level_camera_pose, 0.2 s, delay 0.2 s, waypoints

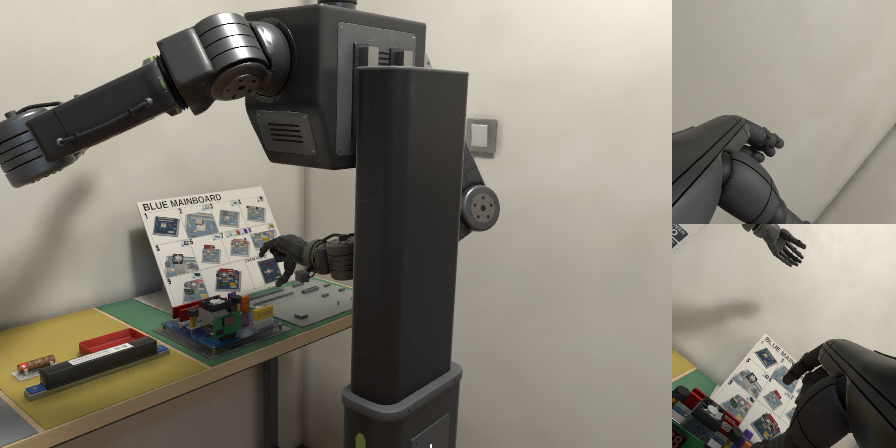R -127 344 1188, -53 71 47, -52 -71 47, 40, tips 13 3 105, 13 76 106, 5 36 62, -9 34 55, -18 33 50. L -446 24 1314, 74 -17 65, 67 27 -69, 81, tips 13 10 103, 18 -89 104, 3 -89 105, -11 -90 102, -24 -88 86. Base. Camera 1330, 0 21 98, 100 -2 0
R468586547447571547448429547040t500500500i500500500m500500500r500500500l500500500 L388506579574483565567527431081t500500500i500500500m500500500r500500500l500500500 B500500500

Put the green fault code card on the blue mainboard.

done
